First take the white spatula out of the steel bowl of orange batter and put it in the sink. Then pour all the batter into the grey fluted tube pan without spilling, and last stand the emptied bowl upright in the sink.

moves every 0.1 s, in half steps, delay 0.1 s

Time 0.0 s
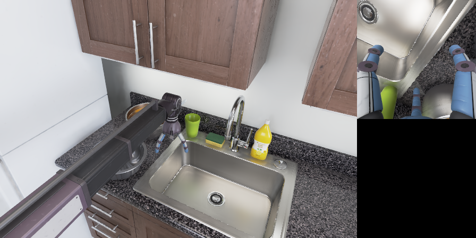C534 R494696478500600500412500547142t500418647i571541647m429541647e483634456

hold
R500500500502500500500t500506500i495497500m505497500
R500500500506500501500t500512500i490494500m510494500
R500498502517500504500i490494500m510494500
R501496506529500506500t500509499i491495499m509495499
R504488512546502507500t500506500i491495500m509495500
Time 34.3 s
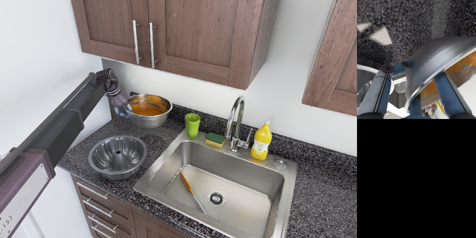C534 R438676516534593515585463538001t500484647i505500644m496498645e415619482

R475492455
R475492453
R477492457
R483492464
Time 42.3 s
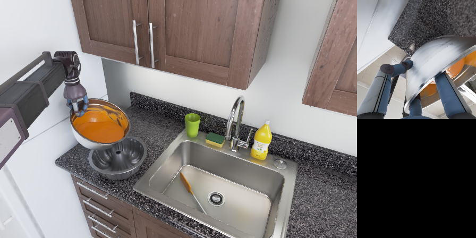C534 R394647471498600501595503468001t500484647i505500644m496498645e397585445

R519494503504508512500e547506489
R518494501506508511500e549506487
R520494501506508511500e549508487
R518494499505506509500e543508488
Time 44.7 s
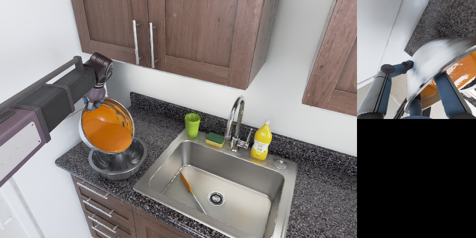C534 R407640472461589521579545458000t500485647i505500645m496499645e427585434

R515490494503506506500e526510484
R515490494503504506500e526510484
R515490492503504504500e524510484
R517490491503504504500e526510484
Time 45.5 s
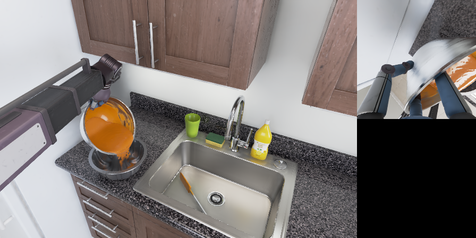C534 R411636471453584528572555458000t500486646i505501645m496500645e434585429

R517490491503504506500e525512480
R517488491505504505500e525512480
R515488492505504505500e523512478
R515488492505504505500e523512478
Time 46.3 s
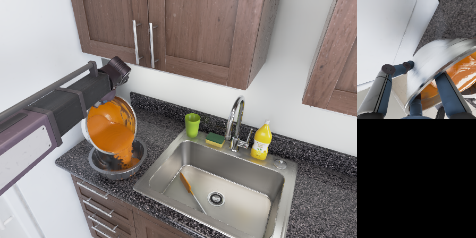C534 R416632469446576536564565459000t500487646i505502645m496500645e442585423

R517486489505504507500e523512478
R517486489505504507500i472485475e523512478
R515486490505504507500e523512478
R515486492505506505500e521510479
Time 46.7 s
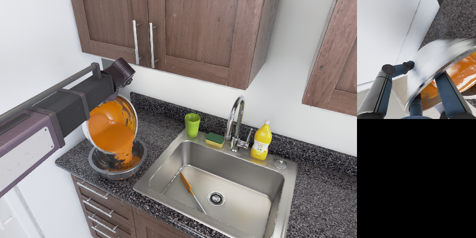C534 R418629468443572539559570460000t500487646i505502645m496501645e445585420

R517484489505506505500e521510479
R517484489505504505500e523510478
R517484489505504507500e523510478
R517484489505504507500e523512478
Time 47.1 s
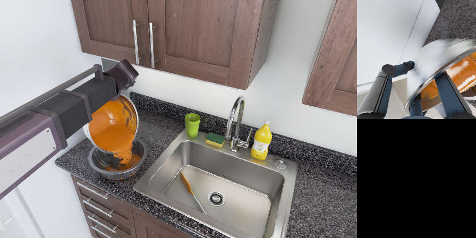C534 R420627467441568543556573460000t500488646i505502645m496501645e447585417

R515484490505504507500e521512479
R515484490505504505500e519510479
R513486490503504506500e517510481
R511490492503502504500e516510486
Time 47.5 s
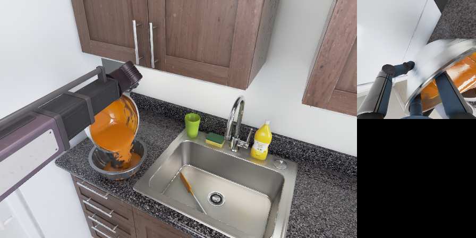C534 R423624466439564547551577462000t500488646i505502645m496501645e451585414

R509492495e512512488
Re509510493
R504498497500502500500e505510493
Re503512495
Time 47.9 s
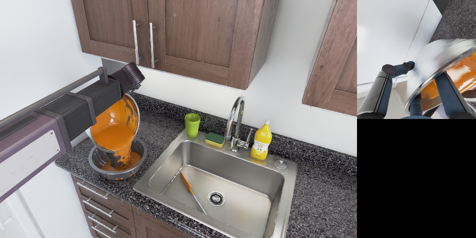C534 R424623465438562548549579463000t500488646i505502645m496501645e452585413

Re503512495
R500500498e504510497
Re504510497
Re504510497
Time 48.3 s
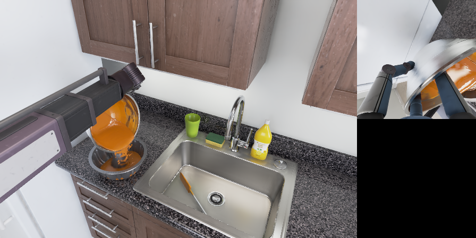C534 R424623465438561549549579462000t500488646i505502645m496501645e452585412

Re504510499
Re504510499
Re504510499
Re504510499
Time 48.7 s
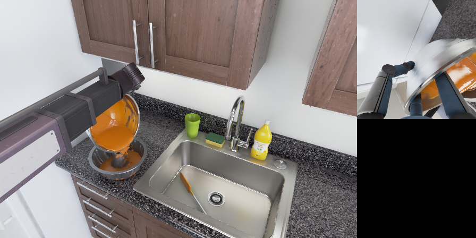C534 R424623465438561549549579462000t500488646i505502645m496501645e452585412

Re504510499
Re504510499
Re504510499
Re504510499
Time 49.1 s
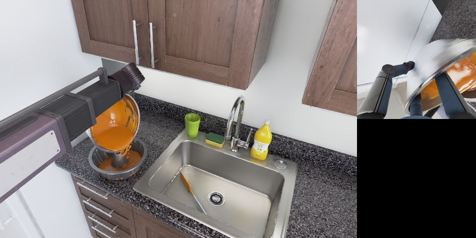C534 R424623465438561549549579462000t500488646i505502645m496501645e452585412

Re504510499
Re504510499
Re504510499
Re504510499
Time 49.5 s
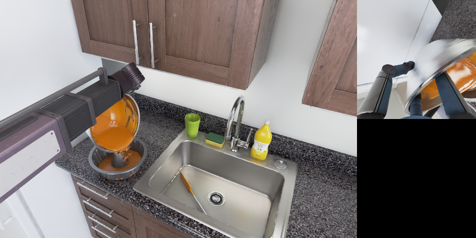C534 R424623465438561549549579462000t500488646i505502645m496501645e452585412

Re504510499
Re504510499
Re504510499
Re504510499
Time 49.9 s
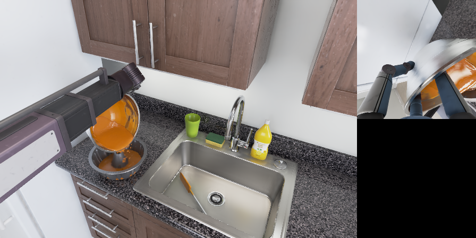C534 R424623465438561549549579462000t500488646i505502645m496501645e452585412

Re504510499
Re504510499
Re504510499
Re504510499
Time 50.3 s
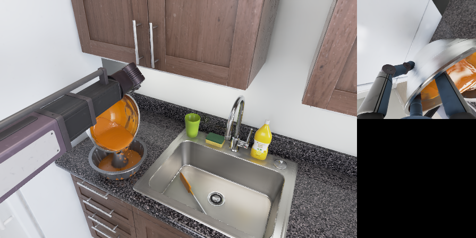C534 R424623465438561549549579462000t500488646i505502645m496501645e452585412

Re504510499
Re504510499
Re504510499
R502498498e506510497
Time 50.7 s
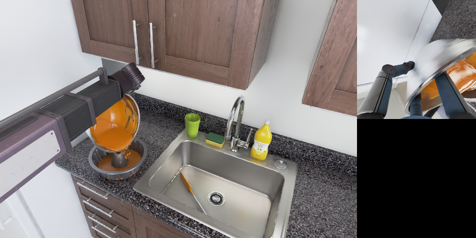C534 R424623465438561549549579462000t500488646i505502645m496501645e452585412

R502496498500500500500e505510495
R505494495e509510493
R507490493502502502500e512510488
R511488492505502503500e516510484
